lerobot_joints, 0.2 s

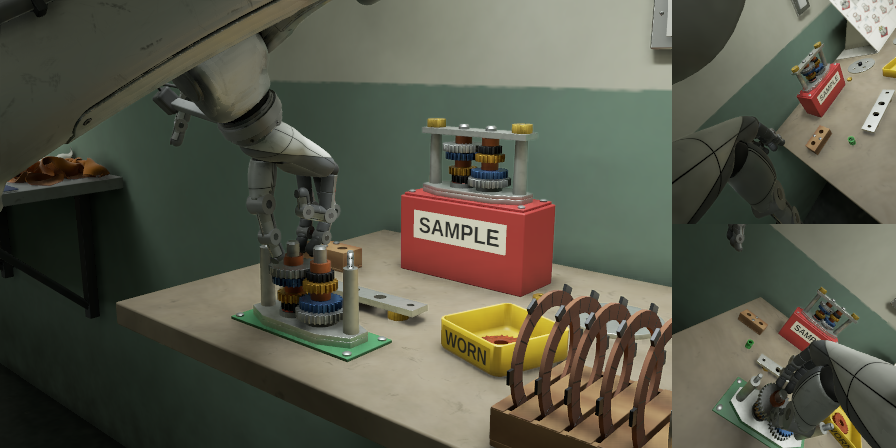R joints 116 23 -84 94 -101 68 -101, 502 193 95, 0 0 -100, 92 39 0, 28, tips 15 29 134, 25 73 135, 6 73 135, -11 44 67. L joints 18 85 20 125 84 -95 37, 501 480 189, 0 0 -100, -100 0 0, 104, tips 9 10 133, 25 -112 135, 6 -113 135, -11 -113 131. Torso joints 505. Camera 236 -559 303, 38 90 -23, 92 -39 -1
{"right_j1.pos": 116.4, "right_j2.pos": 22.9, "right_j3.pos": -84.4, "right_j4.pos": 93.7, "right_j5.pos": -100.6, "right_j6.pos": 67.7, "right_j7.pos": -100.8, "right_grip.pos": 27, "right_thumb_x.pos": 15.0, "right_thumb_y.pos": 28.6, "right_thumb_z.pos": 133.9, "right_index_x.pos": 25.5, "right_index_y.pos": 73.2, "right_index_z.pos": 135.4, "right_middle_x.pos": 6.3, "right_middle_y.pos": 72.9, "right_middle_z.pos": 134.7, "right_ring_x.pos": -10.7, "right_ring_y.pos": 43.8, "right_ring_z.pos": 66.9, "left_j1.pos": 17.9, "left_j2.pos": 84.7, "left_j3.pos": 20.3, "left_j4.pos": 124.8, "left_j5.pos": 84.0, "left_j6.pos": -94.6, "left_j7.pos": 37.4, "left_grip.pos": 100, "left_thumb_x.pos": 8.8, "left_thumb_y.pos": 9.9, "left_thumb_z.pos": 133.1, "left_index_x.pos": 24.9, "left_index_y.pos": -112.5, "left_index_z.pos": 134.8, "left_middle_x.pos": 6.5, "left_middle_y.pos": -112.6, "left_middle_z.pos": 135.3, "left_ring_x.pos": -11.4, "left_ring_y.pos": -113.2, "left_ring_z.pos": 131.3, "t1.pos": 505.4}

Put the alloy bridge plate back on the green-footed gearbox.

{"right_j1.pos": 117.4, "right_j2.pos": 23.8, "right_j3.pos": -83.3, "right_j4.pos": 92.8, "right_j5.pos": -98.6, "right_j6.pos": 68.6, "right_j7.pos": -102.8, "right_grip.pos": 28, "right_thumb_x.pos": 14.8, "right_thumb_y.pos": 27.3, "right_thumb_z.pos": 133.9, "right_index_x.pos": 25.5, "right_index_y.pos": 74.3, "right_index_z.pos": 135.4, "right_middle_x.pos": 6.7, "right_middle_y.pos": 73.9, "right_middle_z.pos": 134.7, "right_ring_x.pos": -10.7, "right_ring_y.pos": 44.0, "right_ring_z.pos": 70.2, "left_j1.pos": 17.9, "left_j2.pos": 84.7, "left_j3.pos": 20.3, "left_j4.pos": 124.8, "left_j5.pos": 84.0, "left_j6.pos": -94.6, "left_j7.pos": 37.4, "left_grip.pos": 100, "left_thumb_x.pos": 8.8, "left_thumb_y.pos": 9.9, "left_thumb_z.pos": 133.1, "left_index_x.pos": 24.9, "left_index_y.pos": -112.5, "left_index_z.pos": 134.8, "left_middle_x.pos": 6.5, "left_middle_y.pos": -112.6, "left_middle_z.pos": 135.3, "left_ring_x.pos": -11.4, "left_ring_y.pos": -113.2, "left_ring_z.pos": 131.3, "t1.pos": 505.3}
